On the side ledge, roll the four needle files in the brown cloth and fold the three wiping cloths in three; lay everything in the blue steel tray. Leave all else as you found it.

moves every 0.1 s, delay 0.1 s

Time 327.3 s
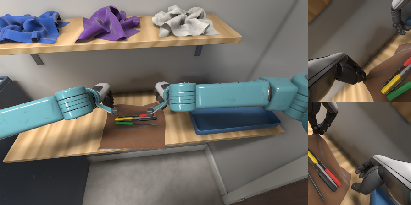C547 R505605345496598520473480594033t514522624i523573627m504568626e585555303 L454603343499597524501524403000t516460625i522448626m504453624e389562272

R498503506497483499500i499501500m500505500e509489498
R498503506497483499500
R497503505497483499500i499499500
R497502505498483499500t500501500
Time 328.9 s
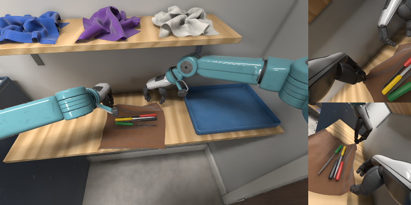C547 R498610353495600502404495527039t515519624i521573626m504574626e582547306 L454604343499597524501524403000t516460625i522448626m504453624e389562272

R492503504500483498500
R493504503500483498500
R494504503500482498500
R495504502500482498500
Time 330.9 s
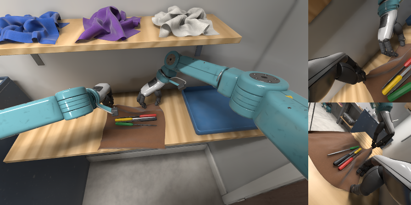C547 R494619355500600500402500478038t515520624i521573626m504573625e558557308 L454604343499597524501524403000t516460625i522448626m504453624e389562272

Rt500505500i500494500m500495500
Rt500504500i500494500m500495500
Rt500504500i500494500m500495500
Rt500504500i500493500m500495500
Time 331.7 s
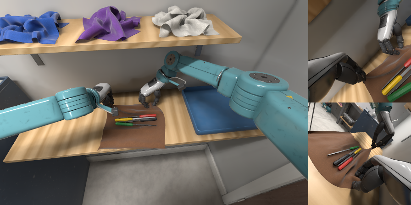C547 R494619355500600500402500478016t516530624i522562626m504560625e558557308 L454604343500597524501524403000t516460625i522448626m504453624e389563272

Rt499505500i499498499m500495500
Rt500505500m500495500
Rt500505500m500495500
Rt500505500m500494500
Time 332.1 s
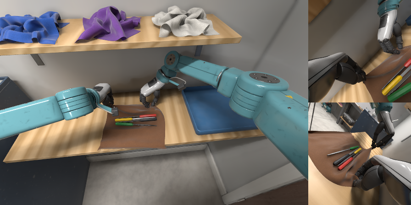C547 R494619355500600500402500478007t515535625i521560625m504555626e558557308 L454604343499597524501524403000t516460625i522448626m504453624e389563272

Rt500506500m500494500
Rt500506499m500494499
Rt500507499m500499499
Rt500507499
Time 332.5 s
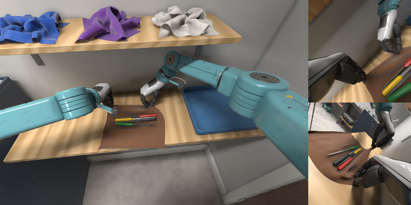C547 R494619355500600500402500478001t515539625i521559625m504551626e558557308 L454604343499597524501524403000t516460625i522448626m504453624e389563272

hold
Rt500504498i500498499m500497498
Rt501514494i500491497m500492497
Rt503523489i499485494m501489495
Rt503526488i499484494m501488495
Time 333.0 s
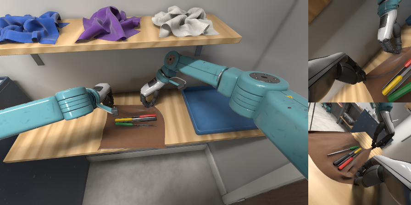C547 R494619355500600500402500478000t515542624i521558625m503552626e558557308 L454604343499597524501524403000t516460625i522448626m504453624e389563272

hold
hold
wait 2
Ri500484494
hold
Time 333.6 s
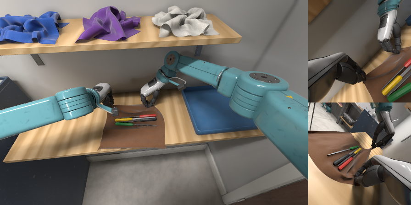C547 R494619355500600500402500478000t515545624i520558625m503548625e558557308 L454604343499597524501524403000t516460625i522448626m504453624e389563272

hold
hold
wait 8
R502500499501500500500
R503498498502500500500e511495501
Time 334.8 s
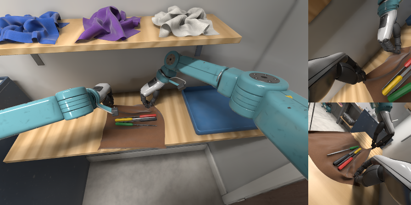C547 R494619355500600500402500478000t516546623i523558625m503548625e558557308 L454604343499597524501524403000t516460625i522448626m504453624e389563272

R504496498504500500500
R504493497505500500500
R505493496505500500500
R505492496504500500500
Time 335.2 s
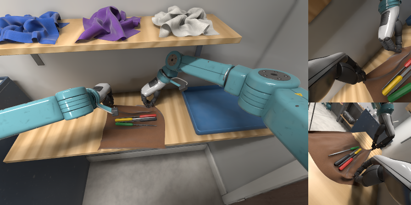C547 R495617354500600505402501478000t516546623i523558625m503548625e563555308 L454604343499597524501524403000t516460625i522448626m504453624e389563272

R505492497504500501500
R505492497505500501500
R504494497504500500500
R503496497503500500500
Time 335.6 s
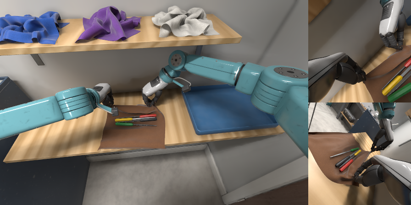C547 R496614353499599511402501479000t516546623i523558625m503548625e570553308 L454604343500597524501524403000t516460625i522448626m504453624e389563272

Rt502522489
hold
hold
R501497499501500500500 L500500500501500500500
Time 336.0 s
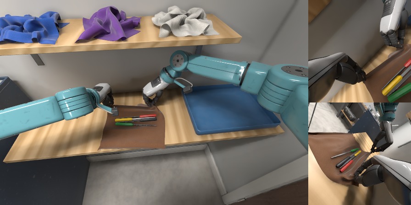C547 R497613352498599514402501479000t516546623i523558625m503548625e573553308 L454604343500597524501524403000t516460625i522448626m504453624e389563272

R501494496503500500500
R501490493505500500500
R501489491506499500500 L501500499
R501490491507500501500 L501500499501500500500
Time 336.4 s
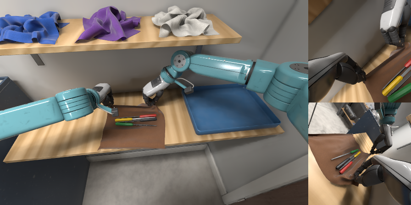C547 R497609350498598519402502479000t516546623i523557625m503547625e576551307 L454604343499597525501525403000t516460625i522448626m504453624e389563272

R501492490507500501500 L501501498
R501494489507500501500e514490497 L501501498501500500500
R500497488506500501500 L501501497501500500500
R501499488506500501500 L500502494502500500500
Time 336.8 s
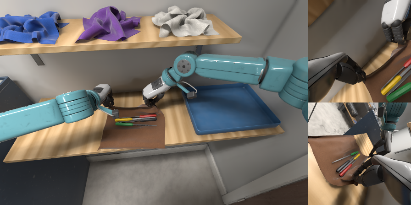C547 R497606347497596529402503479000t516546623i523557625m504547625e582547306 L454604342500597526501526403000t516460625i522448626m504453624e389563272

R501501487505499500500 L501503491504500500500
R501501486504499500500 L501504489504500500500
R501502486504500501500 L502505487504500500500
R502502487504500501500 L502505487504500500500
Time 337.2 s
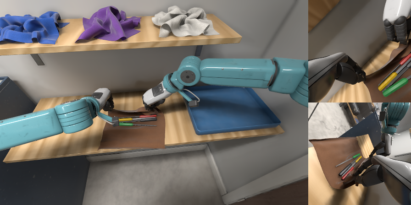C547 R498607341496593536402504479000t516546623i523557625m504547625e586545305 L455605338499595531501531405000t516460625i522448626m504453624e388565270

R501503487504500500500 L502506487504500500500
R501504488504500500500e505497498 L501507489503500500500
R501505489503500501500 L501508490503500500500
R502507490502500500500 L501508491503500500500
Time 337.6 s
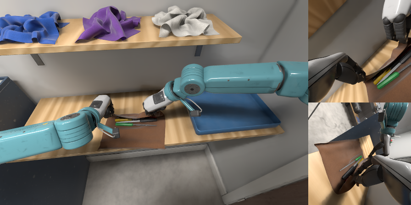C547 R498608337496591541402505479000t516546623i523558625m504547625e589545303 L455607334499594535501535406000t516460625i522448626m504453624e387568267

R502509490502500500500 L501510491503500500500
R501510491503500500500 L501511491503500500500
R501511491503500501500 L501511491503500501500e499506495
R501509493 L501508493503500500500e499504497
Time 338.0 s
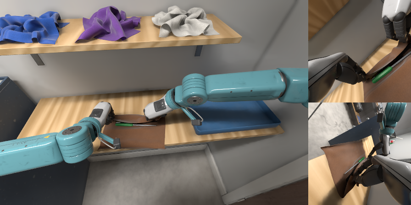C547 R499612332495589545402505480000t516546623i523558625m504547625e591547302 L456612330499592540501540408000t516460625i522448626m504453624e387572264

R501506496501500500500 L501506495502500500500
R500504498 L500504498
hold
R500500500
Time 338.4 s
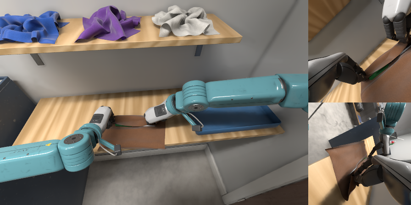C547 R499614331495588546402505480000t516546623i523558625m504547625e592550302 L456614328499591542501542409000t516460625i522448626m504453624e387573263

hold
hold
R500500499501500500500 L500500499501500500500
R500501497502500500500 L500501497502500500500
R500503496503500500500 L500503495503500500500
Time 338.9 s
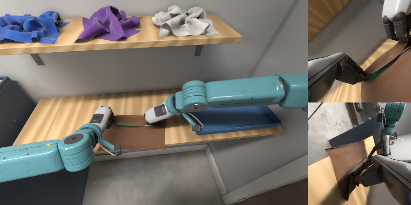C547 R499614330495588547402505480000t516546623i523558625m504547624e592550301 L456614328499591542501542409000t516460625i522448626m504453624e387573263

R500503495503500500500 L501504495504500500500
R501503494503500501500 L501504495504500500500
R501503495503500501500 L501503495504500500500
R500503496 L500503495503500500500
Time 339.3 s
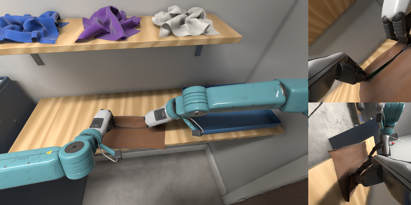C547 R499615329495586550402506480000t516546623i523558625m504547624e593552300 L456615326499588547501547412000t516460625i522448626m504453624e387575261

R500502497502500500500 L500502497502500500500
hold
R500500499
hold
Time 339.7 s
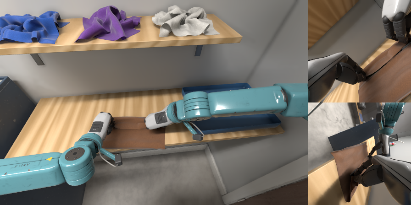C547 R499615327494585553402506480000t516546623i523558625m504547624e594554300 L456616325499587550501550413000t516460625i522448626m504453624e386577260

hold
Rt502518491i497487494m501496497 L500500499t502474489i497517493m500503498
Rt500503497i498496497m501506499 Lt501490495i499502498m500494500
Rt499486501i498506500m501513501 Lt499508499i499491499m500483502
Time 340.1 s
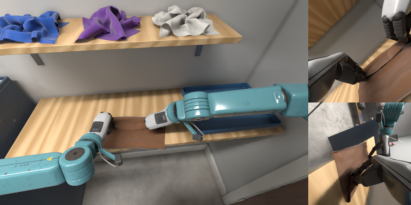C547 R499615327494585553402506480000t516546623i523558625m504547624e594554300 L456616325499587550501550413000t516460625i522449626m504453624e386577260

Rt499479502i500509501m500516502 Lt499514499i500484500m500485501
Rt499477502i500510501m500518501 Lt500516500i499482499m500483502
Rt499487501i500506501m500511501 Lt500511500i499488499m500492500
Rt500496500i500502500m500505500 Lt500504500i499496499
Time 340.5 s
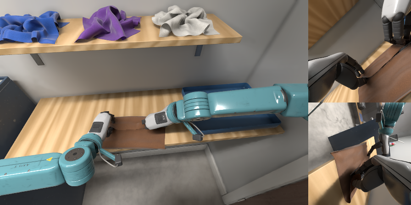C547 R499615327494585553402506480020t515529624i521566626m504563625e594554300 L456616325499587550501550413019t515470624i522436626m504437625e386577259

Rt500501500 Li500501500
hold
hold
hold
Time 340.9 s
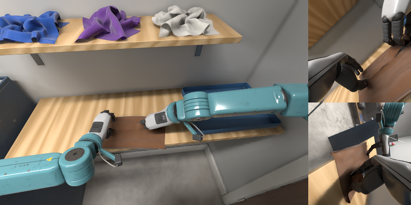C547 R499615327494585553402506480027t515526624i521568626m504568626e594554300 L456616325499587550501550413027t515475624i521432625m504432625e386577259

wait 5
R500496500 L500496500
R500492500 L500491500
R501488500 L500487499
R501487500 L499487499
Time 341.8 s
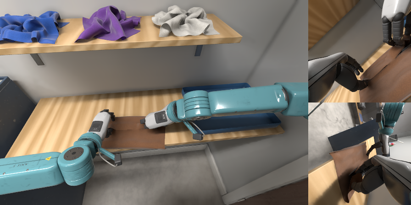C547 R499614327494585553402506480027t515526624i521568626m504568626e594553300 L456614325499587550501550413027t515475624i521433625m504432625e386576260

R501489500499504503500 L499489499
R501493499497509506500 L499493499
R502495499496512507500 L500496498
R502495499497513508500 L499497498
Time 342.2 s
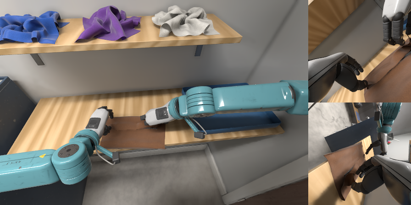C547 R499609327494585552401501486027t515526624i521568626m504568626e596553299 L456609324499587550501550413027t515475624i521433625m504432625e385575260

R502496499497514509500 L499497498
R502497500496514509500 L499497498499500500500
R502496500496514509500 L498497498
R502496499497514508500e504511493 L498497498
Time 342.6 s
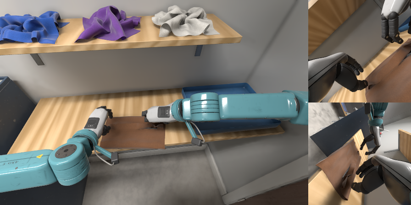C547 R500608327493587548401489506027t515526624i521568626m504568626e599559295 L456608323499587549501549413027t515475624i521433625m504432625e385574260

R502497498497514508500 L498498497
R503497499497514509500 L498498497
R503498499497513509500 L498498497
R503498499497513508500 L498498498499500500500
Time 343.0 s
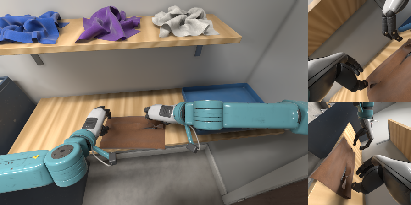C547 R501606326492589545406478527027t515526624i521568626m504568626e600564292 L455607322499587549501549413027t515475624i521433625m504432625e384574259

R503498499496514508500 L498498498
R504498499496514509500 L498498497e497495500
R504498498497514509500 L497499497
R504498498497514508500 L497499497
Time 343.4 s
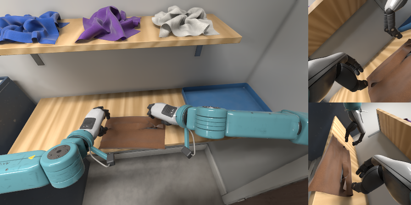C547 R503605326489590542417469546027t515526624i521568626m504568626e601570289 L454606321499588548501548412027t515475624i521433625m504432625e383572259

R504499498497513508500 L497499497499500500500
R504499499497513509500 L497499497
R505499499497514509500 L497499497
R505499498496514508500e497511495 L497500496
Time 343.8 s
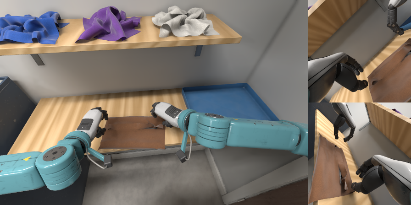C547 R504605325486591540433462563027t515526624i521568626m504568626e601576285 L453606320499588548501548412027t515475624i521433625m504432625e382571258

R505500498496514508500e497510495 L496500496
R505500498497513508500e497510494 L497500497
R504500498498511507500 L498499497499500500500
R503500498498508505500 L498500498
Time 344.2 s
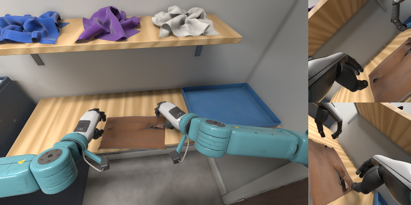C547 R506605324482591538452458577027t515526624i521568626m504568626e600580282 L451606318499588548501548412027t515475624i521433625m504432625e380571256

hold
hold
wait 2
R500501500 L500501500
Re500495497 Le501495497
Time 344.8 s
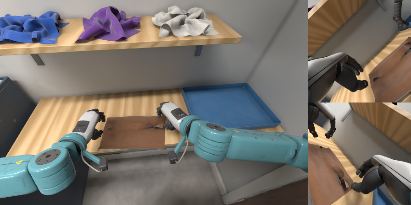C547 R507605324481591538459458581027t515526624i521568626m504568626e599582281 L451606318499588547501547412027t515475624i521433625m504432625e380570256

R500501500e500491494 Le502491496
Re500489493 Le502489495
R500502500e500489492 Le503490494
Re500486491 Le503488493
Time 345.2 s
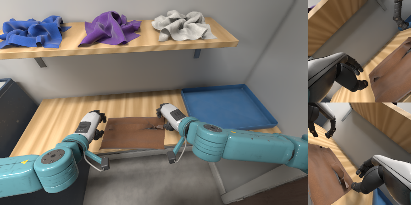C547 R507608325481591538459458581027t515526624i521568626m504568626e599582281 L450609319499588547501547412027t515475624i521433625m504432625e380571256

Re500485490 L500501500e504486493
Re499484490 Le504485494
Re499484490 Le505485494
Re498484490 Le505485494
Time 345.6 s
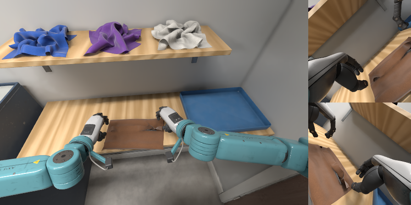C547 R506617328481591538459458581027t515526624i521568626m504568626e599585280 L450618322499588547501547412027t515475624i521433625m504432625e381574256

Re498484491 Le505485494
Re497484492 Le505485495
Re497485492 L500500500e505486496
Re497486493 Le505487496
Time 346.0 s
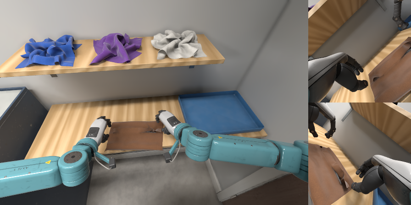C547 R506626332481591538459458581027t515526624i521568626m504568626e597587279 L450627326499588547501547412027t515475624i521433625m504432625e383577257

R501499500e497488494 L500499500e505489497
Re497490495 Le504491497
R500499500e498492496 Le503492498
Re498495497 L500499500
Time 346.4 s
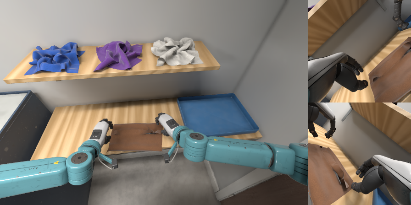C547 R506633334481591538459458581027t515526624i521568626m504568626e596589279 L449634328499588547501547412027t515475624i521433625m504432625e385579258

hold
hold
hold
hold
hold
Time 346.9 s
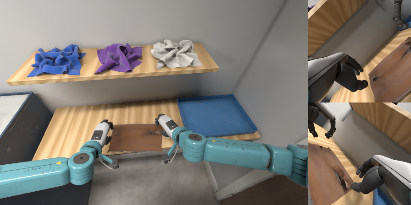C547 R506635334481591538459458581027t515526624i521568626m504568626e596590279 L449636328499588547501547412027t515475624i521433625m504432625e386580258

hold
R498500493502503500500t500495500i500505500m500505500 L501500493502500500500t500505500i500494500m500495500
R497501486504507501500t500493500i500506500m500506500 L502500486503499500500t500506500i500493500m500494500
R495503479506511502500t500494500 L502501480505498500500
R495505476508513503500 L502502478506497500500
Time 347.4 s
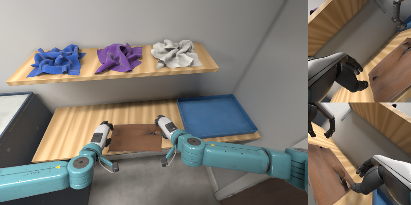C547 R505635331482590541463455582034t515523624i521572626m504572626e594593276 L450636325499587549502549413034t515478624i521429625m504428625e386581257

R495507476509514503500e481523476 L502504480507497500500
R496510478509513503500 L503507483507497500500
R496517480508511502500 L502516487506497501500
R497525481507508501500 L501524490506497501500e513516496
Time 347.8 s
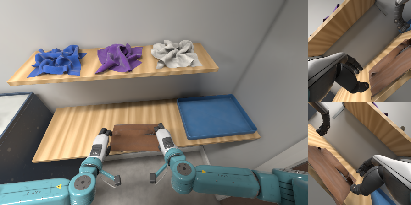C547 R504638323488583554481444581039t515520624i521574626m504574626e587602267 L451638318497582557505557418039t515480624i521426625m504426625e387586252

R498527485506506501500 L501526493506497501500
R498524490506506501500 L501525495506497500500
R499520495 L501521497
R500515498 L500515499
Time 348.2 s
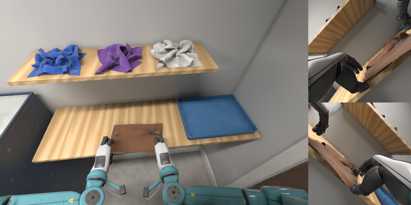C547 R503648317492577563491437577039t515520624i521574626m504574626e580608259 L451648314493577563508564423039t515480624i521426625m504426625e393593250

R500512500 L500511500
R500510500 L500510500
R500507500 L500507500
L500503500
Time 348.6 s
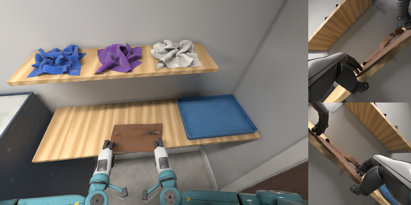C547 R503653316493577564491436576039t515520624i521574626m504574626e577609257 L451653314493577564509564424039t515480624i521426625m504426625e396595249

hold
hold
hold
R500501500 L500500498
R500501499 L500500496m500500501
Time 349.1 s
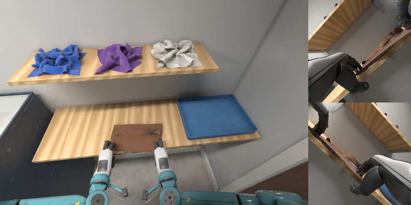C547 R503654316493577564491436576039t515520624i521574626m504574626e577609257 L451654314493577564509564424040t515480624i521426625m504426625e396596249

R500501497e500499502 L501500494
R501500496m500499499 L501500493
R501500497 L501500492
R500500496 L501500491m500501499
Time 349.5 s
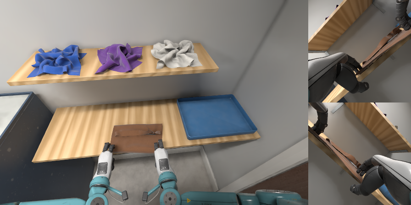C547 R503654315493577564491436576040t515520624i521574626m504575625e577609258 L451654312493577564509564424040t515480624i521426625m504425626e396596248

R500500496m500499500 L501501491e500501499
R500500497 L500501492
R501500498 L501500494
R501500498 L500500496
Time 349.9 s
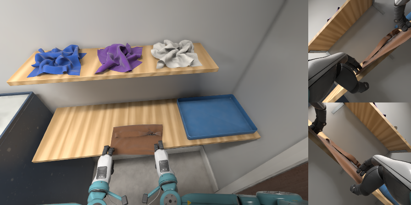C547 R503654314493577564491436576040t515519624i521574626m504574625e578609257 L452654308493577564509564424040t515480624i521426625m504425625e395596247

L500500498
hold
hold
hold
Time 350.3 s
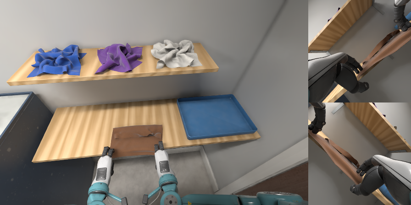C547 R503654313493577564491436576040t515519624i521574626m504574625e578609257 L452654307493577564509564424040t515480624i521426625m504425625e395596246

hold
Rm500498500
Lm500501500
hold
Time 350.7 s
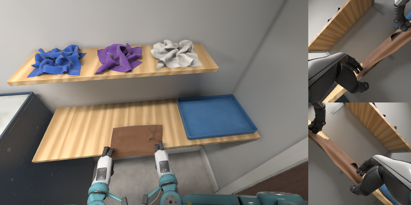C547 R503654313493577564491436576040t515519624i521574626m504574625e578609257 L452654307493577564509564424040t515480624i521426625m504425625e395596246

hold
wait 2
R500502500503500500500
R500502500507500501500
R500503500510500501500
